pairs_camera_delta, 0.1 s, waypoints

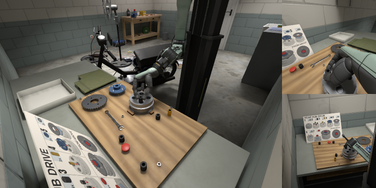R -3 14 713, -13 99 -6, -97 -11 23, 8, tips 20 36 148, 21 71 150, 8 54 76, -14 52 67. Base. Camera 534, -2 -83 -56

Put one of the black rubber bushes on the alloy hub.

position x=+0 y=+2 z=+1 rotation rx=+0.1 ry=+0.0 rz=+0.0 grip=-8 thumb thumb_x=+2 thumb_y=+13 thumb_z=-4 index index_x=+2 index_y=-11 index_z=-3 middle middle_x=+0 middle_y=+0 middle_z=+0 ring ring_x=+0 ring_y=+0 ring_z=+0 | base forward=+0 left=+0 turn_left=+0.0
